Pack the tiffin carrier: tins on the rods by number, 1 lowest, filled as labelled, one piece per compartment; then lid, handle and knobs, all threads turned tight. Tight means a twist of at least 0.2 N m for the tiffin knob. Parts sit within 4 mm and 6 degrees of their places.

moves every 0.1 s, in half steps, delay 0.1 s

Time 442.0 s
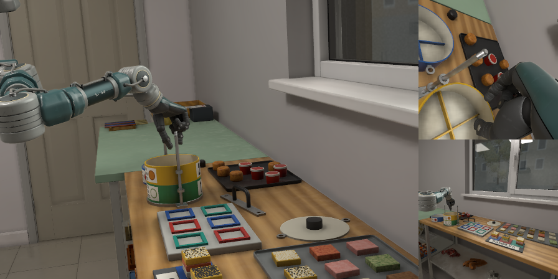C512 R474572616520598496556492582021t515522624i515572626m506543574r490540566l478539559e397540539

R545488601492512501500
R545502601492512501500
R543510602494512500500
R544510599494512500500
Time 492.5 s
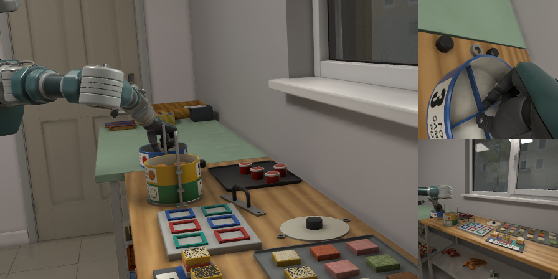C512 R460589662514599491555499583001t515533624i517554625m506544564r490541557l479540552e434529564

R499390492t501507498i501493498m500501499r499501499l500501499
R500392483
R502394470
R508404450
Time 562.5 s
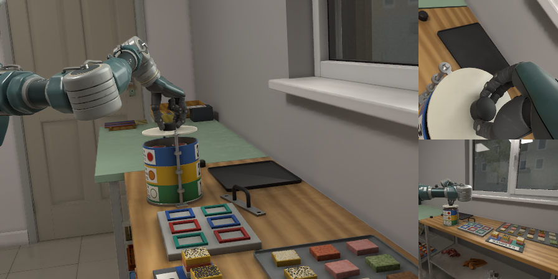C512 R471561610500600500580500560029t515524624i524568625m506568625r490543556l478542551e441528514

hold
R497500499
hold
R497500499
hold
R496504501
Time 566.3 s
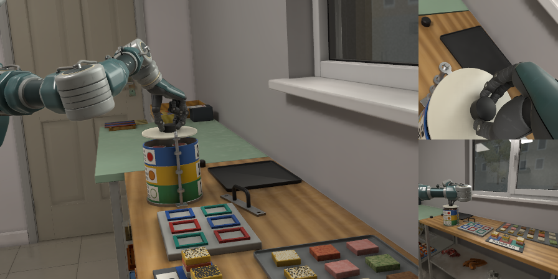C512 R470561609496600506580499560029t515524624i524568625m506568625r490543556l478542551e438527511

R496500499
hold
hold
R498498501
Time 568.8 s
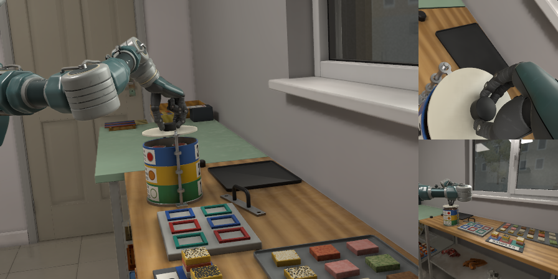C512 R471561610501600500581499559029t515524624i524568625m506568625r490543556l478542551e441527513

R497498503
R494498502500498500500
R494500500500496500500
R493500498
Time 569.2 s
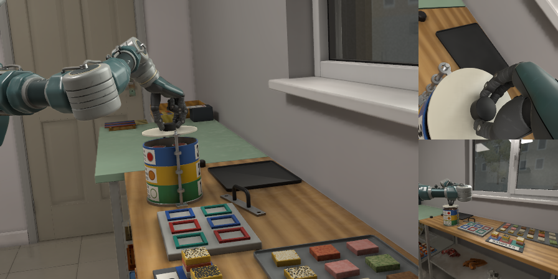C512 R470561610501600501580499560029t515524624i524568625m506568625r490543556l478542551e441527513

R494500496500498500500
R498498494500500500500
R501498497500502500500
hold
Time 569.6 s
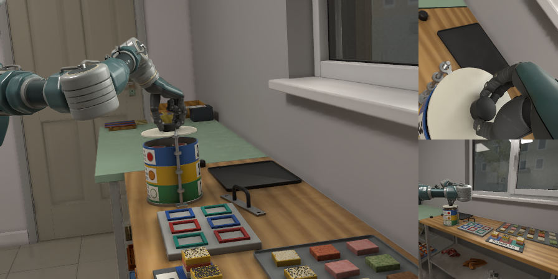C512 R470561609501600501580499560029t516525624i524569625m506568625r490543556l478542551e440527513

R499500503500502500500
R497500503
R495498504
R494498502499498498500
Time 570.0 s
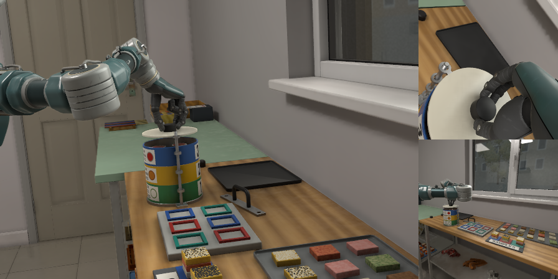C512 R471561610500600501581499559029t515525624i524569625m506568625r490543556l478542551e441527513

hold
R495500498
hold
R497500499
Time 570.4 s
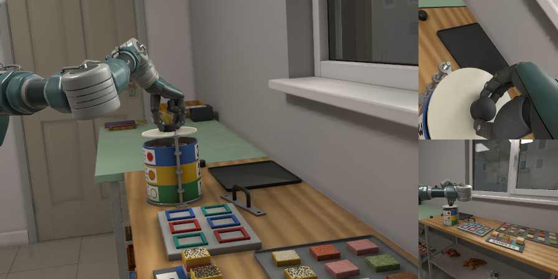C512 R470561610501600500580499560029t515525624i524569625m506568625r490543556l478542551e441527513

hold
R498502501
R498504501
hold
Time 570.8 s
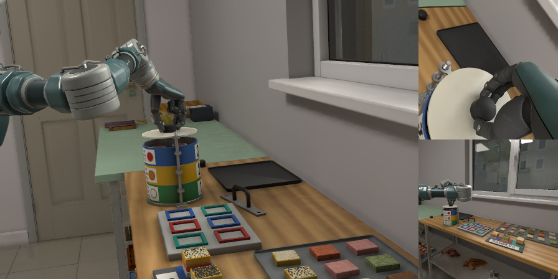C512 R470562610501600500580499560029t515525624i524569625m506568625r490543556l478542551e441527513

hold
R496498499
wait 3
R497508499
R497518499503500501500
R496522499
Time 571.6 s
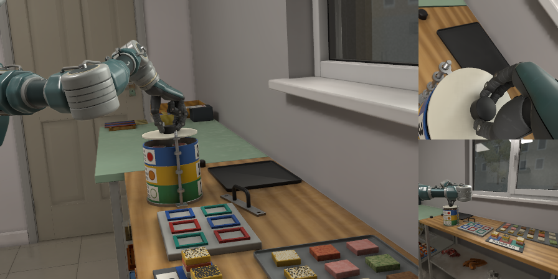C512 R470563609501600500580499560029t515525624i524569625m506568625r490543556l478542551e440527513

R496516499
R496512501
R496510501t501508498i499495499m500497499
Rt500503500i500498500m500499500
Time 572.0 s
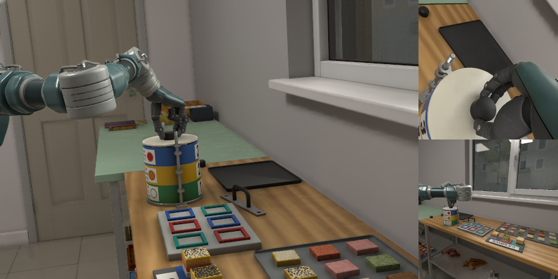C512 R470567609501600502580499559029t515525624i524569625m506568625r490543556l478542551e440527512

Rt500499500i500501500m500501500
R497498499t500499500i500501500
Rt500498500i500502500m500502500
Rt500498500i500503500m500503500
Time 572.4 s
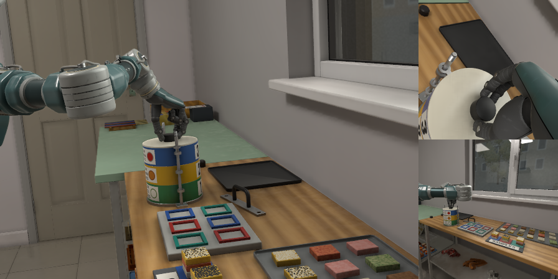C512 R470568609501600501580499559033t515523624i524570625m506570625r490543556l478542551e439527512

Rt500495500i500506500m500506500r500499501l500499501
Rt500495500m500506500r500499502l500500503
Ri500504500r500498506l501498505
Rr500499504l500499503
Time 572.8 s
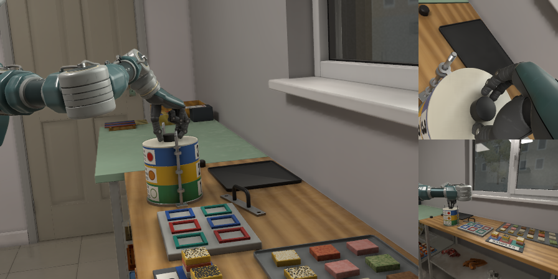C512 R470568609501600501580499559043t515518624i524576626m506576625r490542557l478541553e439527512

Rr500498506l501498505
Rr500499505
hold
Rl500500502
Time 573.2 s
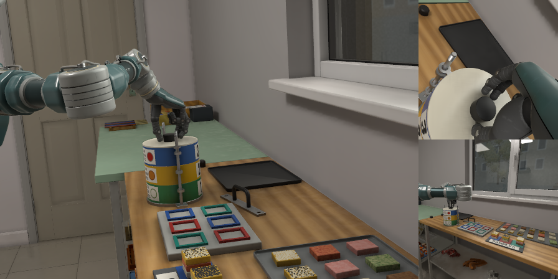C512 R470568609501600501580499559045t515517624i524577626m506577625r490540565l479539559e439527512

Rr500500501
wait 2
R496480501
R501462497t500503500i500497500m500497500
R527458482496504506500t500505500i500495500m500495500
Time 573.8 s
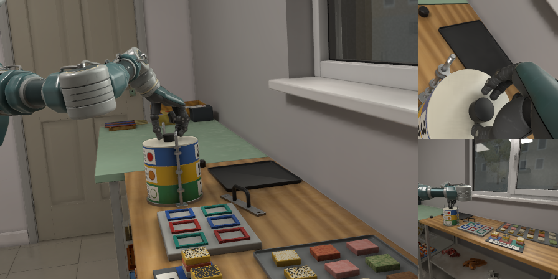C512 R470566609500600502580499559045t515517624i524577626m506577625r490540566l478539560e440527512

R559466464492508513500t500505500i500494500
R583482453489510517500t500505500i500494500m500495500
R594498447488510519500t500504500m500496500
R597510444486512520500t500501500i500499500m500499500
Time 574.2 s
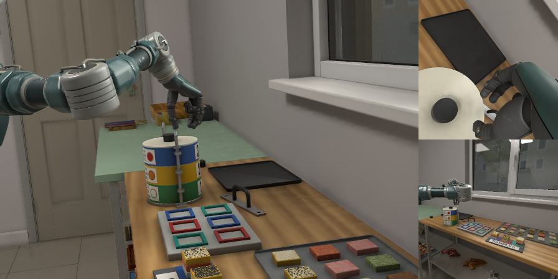C512 R484560602491599496583510555033t515522624i524570626m506571625r490540566l478539560e441527513

R596518442486512520500t500506499i499496499m500497499r500500499l501500499
R591532446488510519500t500501500i500499500m500499500r500500501l501500500
R586546450489510517500t500505499i500497499m500497499r500500499l500500499
R574568457490510512500t500499500i500501500m501500500r500500501l500500501
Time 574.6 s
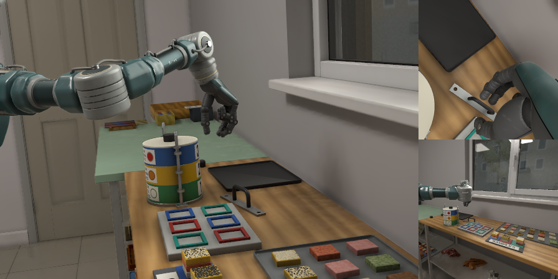C512 R504565590475596489584528547027t515526624i524567625m506568625r490540566l479539559e445528519

R559586464491508510500
R538596476494504506500m500501501
R522594486497502503500
R508572493498502501500l500500499
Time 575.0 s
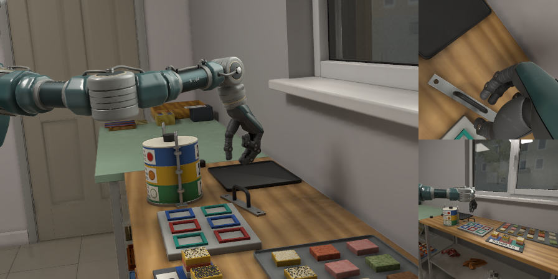C512 R515583583467593485583537541027t515526624i524568625m506568625r490540566l479539560e449531524

R501548496
R497524499
hold
hold
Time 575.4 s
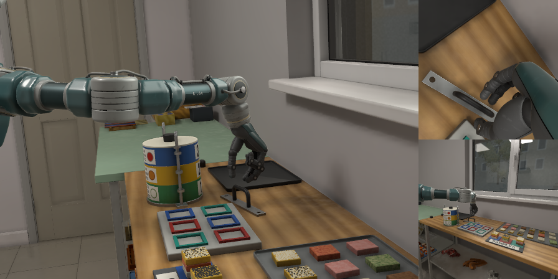C512 R516593583466593485584537540028t515526624i523568625m506568626r490540566l478539559e450533525

hold
R498506501
R498516501t500502500i500499500m500497499
R496524501t500504500i500496500m500494499
R496524501m500495500
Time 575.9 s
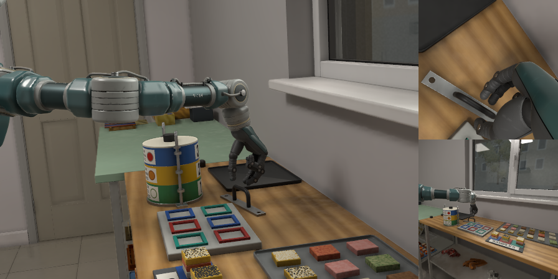C512 R516595583467593485584537540026t515526624i523567625m506567625r490540566l478539559e450533526

R496522501t500503500i500496500m500496500
R496518499t500503500i500496500m500497500
R497510499t500503500
Rt500501500i500500501m500501500
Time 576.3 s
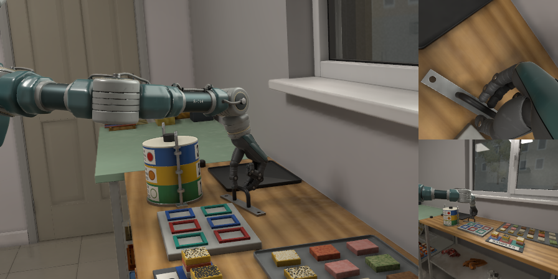C512 R516600583466593484584537540016t515530624i524562625m506561625r490540566l478539559e450534526

Rt500503499i500499499m500498499r500500499
Rt499501500i500498500m500498500r500500499
Rt499503501i500495500m500496501r499500500
Ri500497501m500497501r500500501
R496498501t500504500i500495500m500495500
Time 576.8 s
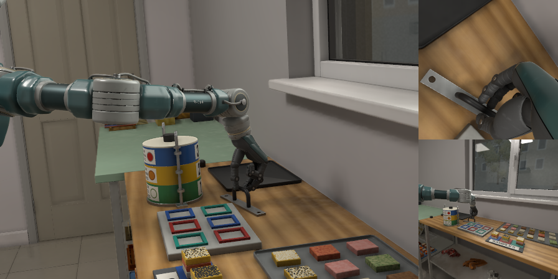C512 R516600583467593485584537540012t515533624i524560625m506559625r490540566l478539559e450534526

Rt500506500i500494500m500494500
Rt500502500i500497500m500499500
Rt501508497i499497498m500498498r500500499
Rt502515494i499495497m500496496r500500497l501500498
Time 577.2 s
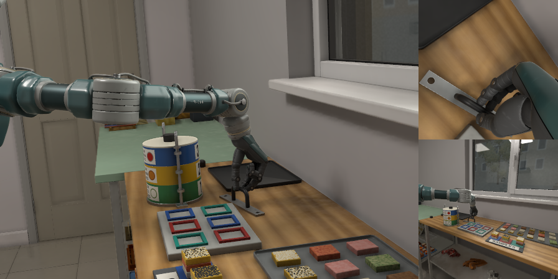C512 R516600583467593485584537540008t515534626i524556626m506556626r490540567l478539559e450534526

Rt502519493i498493497m500493496
Rt502516494r500500497l501501497
Ri498492497m499492497r500500497
Rt502515495r500500497l501500498
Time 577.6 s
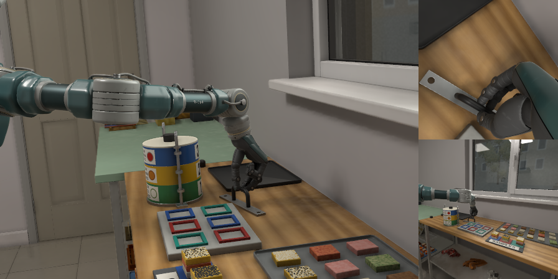C512 R516600583467593485584537540006t515536624i524557626m507557625r490540564l479539557e450534526

Rr500500497l500500498
R497494499
R497478499r500500497l500500498
R497458499
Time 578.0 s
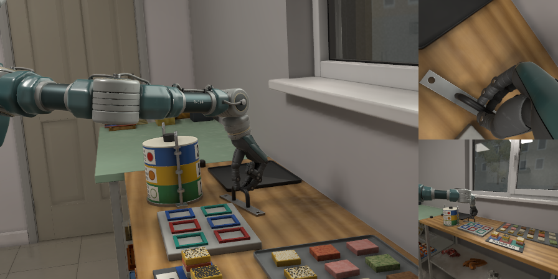C512 R516600583467593484584537540006t515536624i523556625m506556625r490540560l479540554e450534526

R496430501r500501497l500501498
R496406499
R494390502
R489388504r499501499l500501499
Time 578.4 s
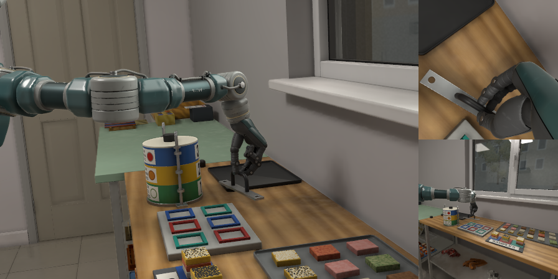C512 R516587583467593485584537540006t515536624i524556625m506556625r491541557l479541552e450532525

R479390512500502500500
R468392518500504500500
R454398525500504500500r500502499
R444406533498506501500
